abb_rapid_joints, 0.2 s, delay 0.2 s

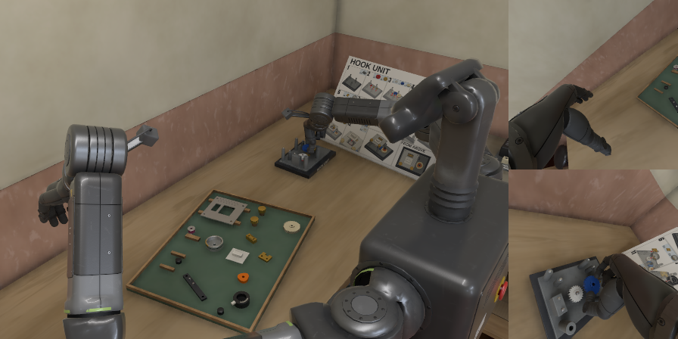R joints 82 60 -86 74 52 -69 73, 579 -509 45, 1 2 -100, 64 -77 -1, 18, tips 17 24 107, 17 69 108, 7 45 63, -10 42 56, -22 42 51. L joints 88 57 -42 102 71 -105 33, 480 333 325, 0 0 -100, -100 0 0, 96, tips 15 12 123, 21 -106 124, 4 -106 125, -13 -107 122, -28 -104 102. Torso joints 288. Base. Camera -129 634 845, 53 -65 -55, -78 -63 -1
T_ROB_R: MoveAbsJ [81.7,60.2,-85.5,74.4,51.6,-68.8,73.2], vmax, fine, tool0;
T_ROB_R: g_MoveTo 17.6;
T_ROB_R: Set_thumb [17.2,24.3,106.6];
T_ROB_R: Set_index [17.4,68.5,108.1];
T_ROB_R: Set_middle [6.6,45.3,62.5];
T_ROB_R: Set_ring [-10.0,42.0,56.1];
T_ROB_R: Set_little [-21.9,41.5,51.2];
T_ROB_L: MoveAbsJ [88.2,57.1,-41.6,101.5,71.1,-105.1,32.7], vmax, fine, tool0;
T_ROB_L: g_MoveTo 96.0;
T_ROB_L: Set_thumb [15.1,12.0,123.1];
T_ROB_L: Set_index [21.1,-105.7,124.2];
T_ROB_L: Set_middle [4.0,-106.2,125.3];
T_ROB_L: Set_ring [-12.5,-106.9,121.5];
T_ROB_L: Set_little [-28.1,-104.4,102.2];
Set_torso [288.4];
Set_base [0.0,0.0,0.0];

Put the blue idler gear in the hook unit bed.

T_ROB_R: MoveAbsJ [80.7,60.1,-85.4,74.0,51.6,-67.4,73.6], vmax, fine, tool0;
T_ROB_R: g_MoveTo 2.6;
T_ROB_R: Set_thumb [17.6,27.6,105.1];
T_ROB_R: Set_index [18.1,63.3,106.3];
T_ROB_R: Set_middle [6.6,44.5,63.1];
T_ROB_R: Set_ring [-10.2,42.2,56.0];
T_ROB_R: Set_little [-21.2,40.7,51.8];
Set_base [0.0,-0.2,0.0];
